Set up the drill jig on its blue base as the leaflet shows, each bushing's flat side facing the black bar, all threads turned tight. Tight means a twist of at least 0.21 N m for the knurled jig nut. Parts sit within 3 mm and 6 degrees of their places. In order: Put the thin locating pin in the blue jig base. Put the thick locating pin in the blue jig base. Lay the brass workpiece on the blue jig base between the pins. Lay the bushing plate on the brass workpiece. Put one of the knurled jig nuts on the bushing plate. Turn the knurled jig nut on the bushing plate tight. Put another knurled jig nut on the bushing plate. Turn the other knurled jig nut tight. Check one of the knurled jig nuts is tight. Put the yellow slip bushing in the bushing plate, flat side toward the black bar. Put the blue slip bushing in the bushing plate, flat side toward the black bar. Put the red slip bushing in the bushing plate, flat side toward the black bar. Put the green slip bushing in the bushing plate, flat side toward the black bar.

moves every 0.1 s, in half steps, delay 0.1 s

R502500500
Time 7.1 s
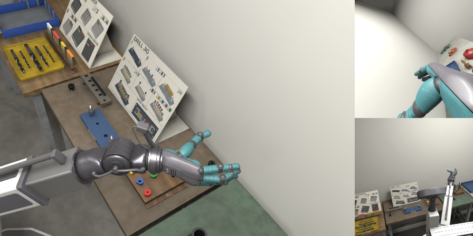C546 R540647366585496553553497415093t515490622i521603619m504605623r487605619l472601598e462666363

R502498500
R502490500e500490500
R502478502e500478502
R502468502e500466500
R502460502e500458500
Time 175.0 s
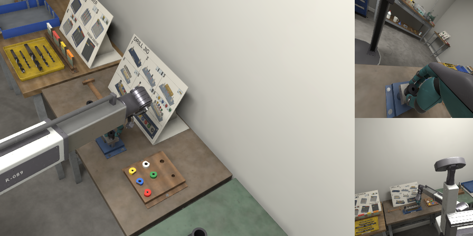C546 R458750460500600500407500536022t514529622i524566623m506566623r492529570l484531560e468695433

R502500500500624500500r500499496l500500498
R502500500500626500500
R502500498502626498500r500500497l500500499
R502500498502624498500
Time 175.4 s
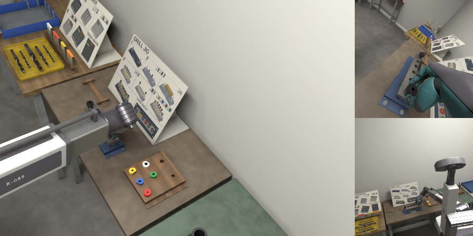C546 R458750460499600498469501595022t515529622i524566623m506566623r492528567l484531557e452694416

R500500498502614498500
R500500498502606498500
R500500500502602498500r500501498
R502500500500598498500
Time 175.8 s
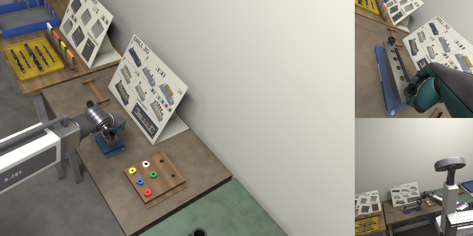C546 R458750460499600499547501588022t515529622i524567623m506566623r492528565l483531556e433694415

R502500500500596498500
R502500500500604498500
R502500500498616498500
R502500500498624498500
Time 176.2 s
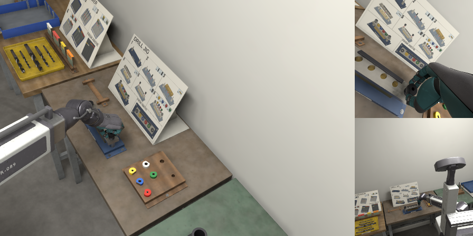C546 R458750460498600500594502535022t516529622i524567623m506566623r492529565l483531556e422694427

R502500502498626498500
R504500499498626498500
R504500499496624499500
R502500500496626501500
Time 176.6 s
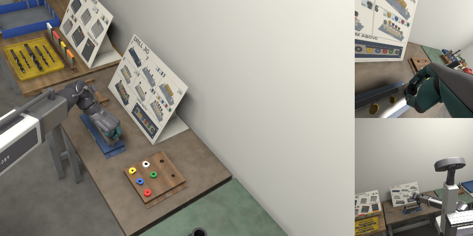C546 R458750460499600501587501450022t516529622i524566623m506565622r492529565l483531556e424695450

R502500500496624501500
R504498499496608503500
R504498499498588502500t501513496m500494498r500500498
R502498500498532500500t501505498i499498499m500498499r500500499
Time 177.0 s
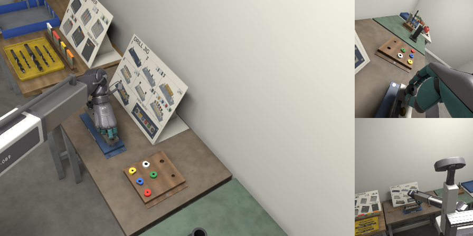C546 R458750460500600500523500403022t515529622i524566623m506566622r492529565l483531556e439695464

R502500498498470500500t501500500i500501500m500500499r500500501
R502500498498420500500t501499500m500500499r500500501
R502500498500390500500i500501500m500501500r500500499
R502500498500378500500t499500500i500501500r500500499
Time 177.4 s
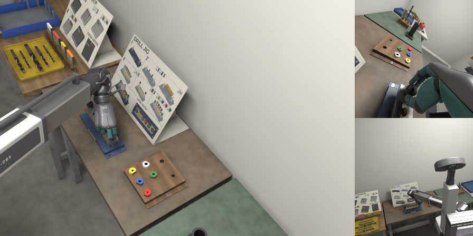C546 R458750460499600500557500418026t517526622i524568623m506567622r492529565l483531556e430695458

R502498498500374500500t499499500i500502500m500502501
R502498500502374500500t499496500i500504500m500504500
R502498500502376500500i500503500
R502500498502374500500r500500503l500500502
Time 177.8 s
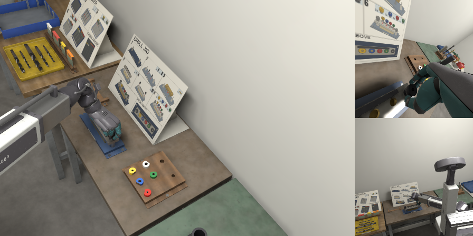C546 R458750460499600499598501482032t516524622i524571623m506570623r492528565l483531556e421694437

R502500498502376500500m500501500r499501506l499500508
R502498500504386499500t500500499l499500506
R504496499504398499500t500501500l500501509
R506498499504404499500i500501500r500501503l500501505
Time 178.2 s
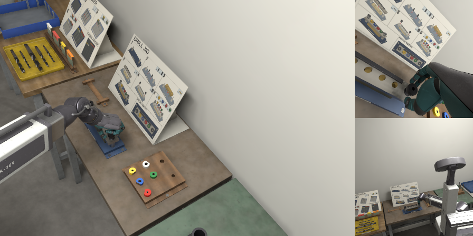C546 R458750460500600498579501561034t516522622i524571623m506571622r492529571l482531563e427694419

R506498499502404502500m500501500r500501503l500502504
R504498499502404502500r500501503l500501502
R504500501502396502500r500501503l500501502
R504500501503386504500r500501503
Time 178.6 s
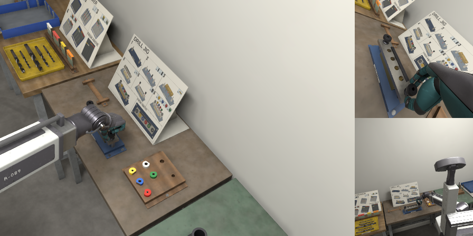C546 R458750460501600498513502599034t516523622i524572623m506572622r492531576l482532567e442694414

R504498501503376504500l500500503
R504496501503374504500
R502498502501374504500
R504498501500376502500t499501499m500501500
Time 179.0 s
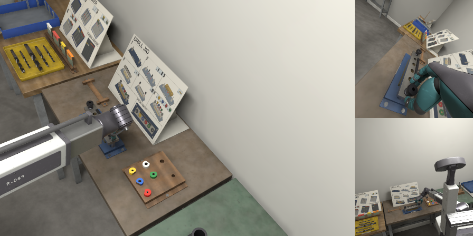C546 R458750460501600500441501581034t516523622i524572623m506572622r492532578l482532570e462695425

R504498501498374502500t499504499i500497500m500497500
R504498499498376502500t500505500i500496500m500496500
R502498500498386502500i500496500
R502498500498408502500t500503500i500496500m500496500
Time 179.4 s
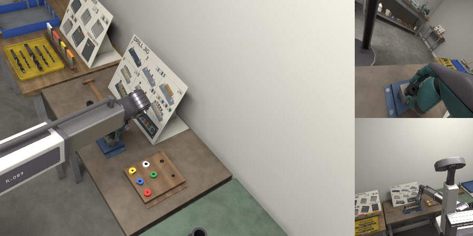C546 R458750460501600501400501505027t515527622i524569623m506569622r492532578l482532570e470695446

R500498500496456503500t500498500i500496500m500496500
R502498500498520502500t499500500m500501500
R502500500498572500500t500507498i499498499m500499499r500499499l501500500
R502500500500604500500t501513497i499496499m500496499r500499496l501499497
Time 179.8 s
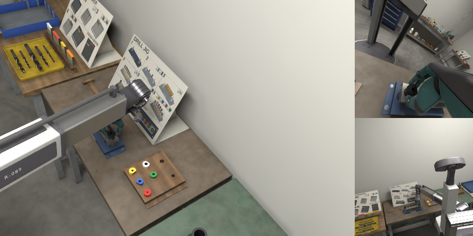C546 R458750460500600500400500491026t515527622i524567623m506568623r492532578l482532570e470695445

R502500500500620500500t502516495i498493498m500493498l502499496
R502498498502626502500t502514496r500499496
R502498498502626500500i498492499m499493498r500499496l502500496
R502498500502624500500t501514496r500499496l501499496
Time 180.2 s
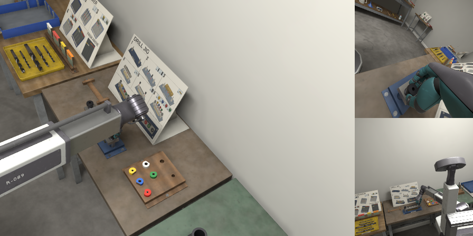C546 R458750460500600499427500569023t515529622i524567623m507567622r492530574l483531566e462695424

R502498500502622500500i499492498m500494498r500499496l501499496
R502500498500624498500t501515495r500499496l501499496
R502500498500616498500r500499496
R502498500502606498500t501514495r500499496l500500498
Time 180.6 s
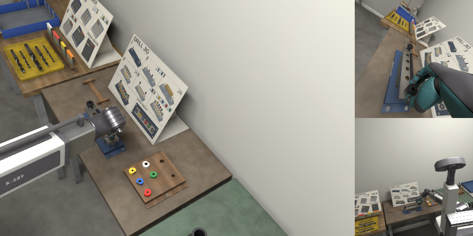C546 R458750460499600498516502599022t515529622i524567623m506567622r492529569l484530560e442694414

R502498500502596498500r500499496l500501498
R502498500500594498500
R502498500500596498500r500500497l500501499
R502500500500602498500
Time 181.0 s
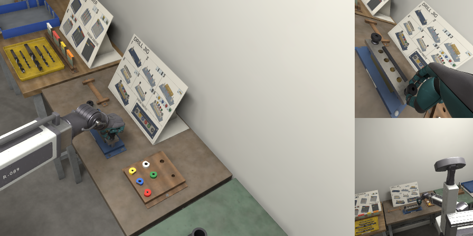C546 R458750460499600499569501573023t515529622i524567623m506567622r492528566l483531558e428694418

R502500500500612498500
R504498499500620500500r500501498
R504498499498624500500
R504498499498626500500
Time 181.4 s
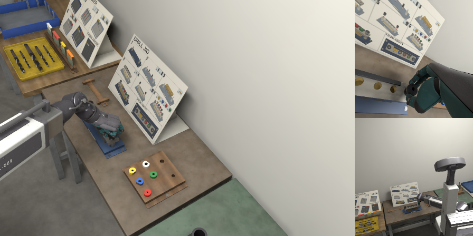C546 R458750460499600501600501501023t515529622i524566623m506567622r492529565l483531557e421695437

R504498499498626500500
R502498498496624501500
R502498498496626503500
R502498498496616503500
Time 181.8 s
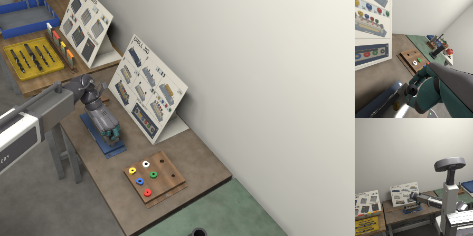C546 R458750460501600501564500423023t514529622i524566622m506566622r492529565l483531557e429695458

R502498498498600502500
R502498498499572504500
R502498498499536504500
hold
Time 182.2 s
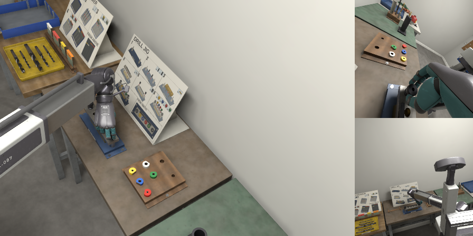C546 R458750460501600500507500400023t514529622i524566622m506566622r492529565l483531557e441696466

hold
R502498498500470502500t502512496i499495499m500495498
R502498498500438502500t501505499i500498500m500498500
R500498498500406500500t499500500i500501500m500501500r500500501
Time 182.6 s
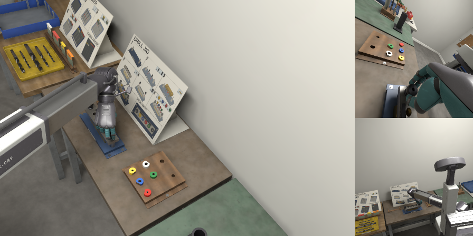C546 R458750460500600500520500402023t515528622i524566622m506566622r492529565l483531557e437695464

R502498498500388500500t499499500r500500501
R502498498500378500500i500501500m500501500r500500499
R502500498502376500500t499499500i500501500m500501500r500500499
R502500498502376500500t499498500i500503500m500503500
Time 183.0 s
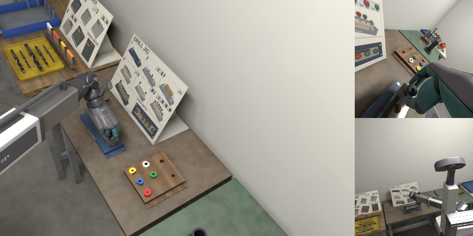C546 R458750460499600499584500445027t514526622i524567623m506568622r493529565l483531557e423695447

R502500498502374500500t499498499i500502500
R502500498502374500500i500501500
R502498498502378500500t501498500i500501500m500501500r499500503l499501504
R502498500504386499500m500501500l500500508
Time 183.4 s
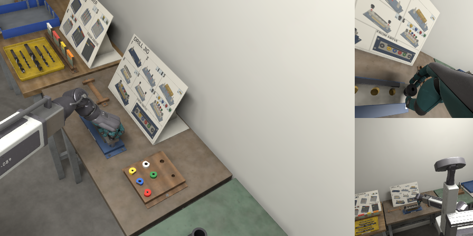C546 R458751460499600498595501530031t514524621i524570623m506570623r493529565l483531557e423694425

R504498499504398499500i500502500m500501500r499501509l500500505
R504498499504402501500l500501508
R504498499502404502500m500501500r500502506l500501505
R506498501502404502500r500501503l500501504
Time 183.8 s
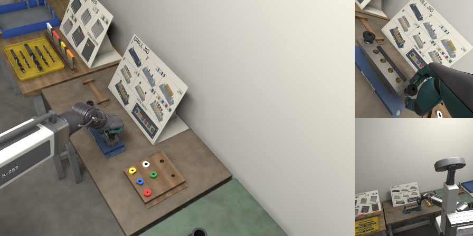C546 R458750460500600498543502590034t515522622i524572623m506572623r492530575l482532567e435694414

R506500501502396502500i499500500r500501502l500501502
R504500501503386504500r500501502l500501502
R504498501503378504500
R504496501503374504500l500500502
